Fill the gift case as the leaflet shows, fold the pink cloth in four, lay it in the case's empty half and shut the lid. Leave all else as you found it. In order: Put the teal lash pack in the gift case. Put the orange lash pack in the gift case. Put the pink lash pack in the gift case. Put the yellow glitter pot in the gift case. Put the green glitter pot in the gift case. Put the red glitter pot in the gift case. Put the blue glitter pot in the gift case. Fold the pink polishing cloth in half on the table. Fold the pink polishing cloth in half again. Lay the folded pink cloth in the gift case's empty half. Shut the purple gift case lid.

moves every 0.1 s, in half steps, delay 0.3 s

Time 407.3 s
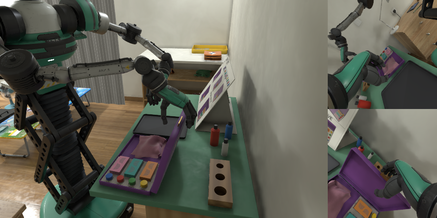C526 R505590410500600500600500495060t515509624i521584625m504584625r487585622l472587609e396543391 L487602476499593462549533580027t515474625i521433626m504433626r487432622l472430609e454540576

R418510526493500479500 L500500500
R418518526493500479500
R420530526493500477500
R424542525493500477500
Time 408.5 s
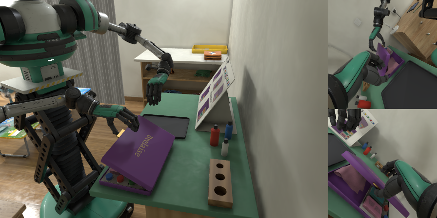C526 R461610424547587485588453499060t515509624i521584625m504584625r487585622l472587609e346567384 L487602476499592462549533580027t515474625i521433626m504433626r487432622l472430609e454540576

R485544504495500489500e483520524
R487534504497500494500
R487522504
R487516504
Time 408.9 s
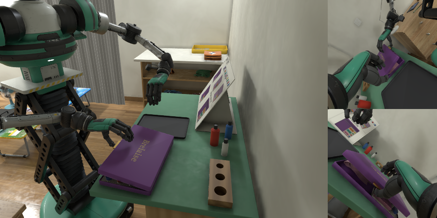C526 R457623425557580482582442501060t515509624i521584625m504584625r487585622l472587609e340573390 L487602476499593462549533580027t515474625i521433626m504433626r487432622l472430609e454540576

R492510503
hold
hold
R483482504501500504500
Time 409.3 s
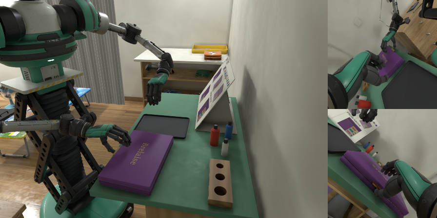C526 R454627426558579481581441502060t515509624i521584625m504584625r487585622l472587609e338574392 L487602476499593462549533580027t515474625i521433626m504433626r487432622l472430609e454540576

R469462508503502508500
R479430505504502513500
R500400498506500517500e512460455
R515384490506500517500e531454449
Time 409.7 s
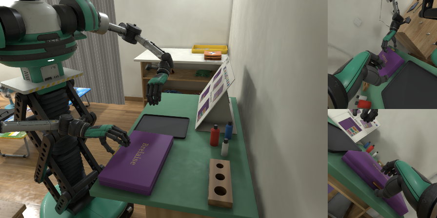C526 R452625427557580482582442501060t515509624i521584625m504584625r487585622l472587609e336572389 L487602476499593462549533580027t515474625i521433626m504433626r487432622l472430609e454540576

R522384485506500517500e538454454
R524390483506500517500e543458461
R524396483506500515500e546460468
R520420484504500513500
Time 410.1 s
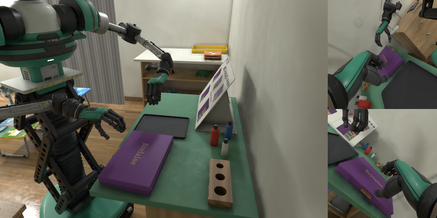C526 R452604426547587485588452498060t515509624i521584625m504584625r487585622l472587609e341563380 L487602476499593462549533580027t515474625i521433626m504433626r487432622l472430609e454540576

R513444490503500508500
R507470495501500504500
R502490500
hold
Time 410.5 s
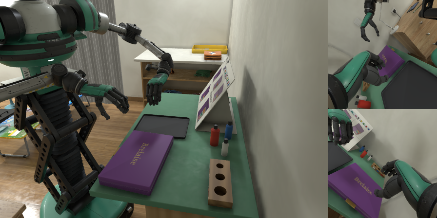C526 R456585422538592487592461497060t515509624i521584625m504584625r487585622l472587609e349556375 L487602476499593462549533580027t515474625i521433626m504433626r487432622l472430609e454540576

R500500500
hold
hold
hold
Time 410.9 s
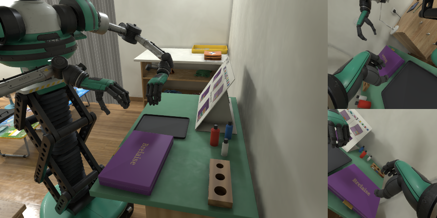C526 R457582422537592488593463497060t515509624i521584625m504584625r487585622l472587609e350556375 L487602476499593462549533580027t515474625i521433626m504433626r487432622l472430609e454540576

hold
hold
hold
hold
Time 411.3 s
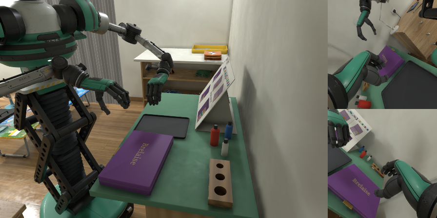C526 R457582422537592488593463497060t515509624i521584625m504584625r487585622l472587609e350556375 L487602476499593462549533580027t515474625i521433626m504433626r487432622l472430609e454540576

hold
hold
hold
hold
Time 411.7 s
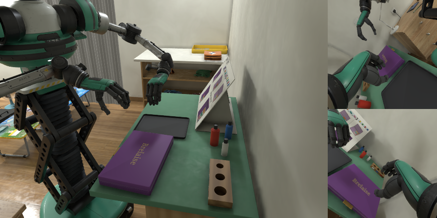C526 R457582422537592488593463497060t515509624i521584625m504584625r487585622l472587609e350556375 L487602476499593462549533580027t515474625i521433626m504433626r487432622l472430609e454540576

done
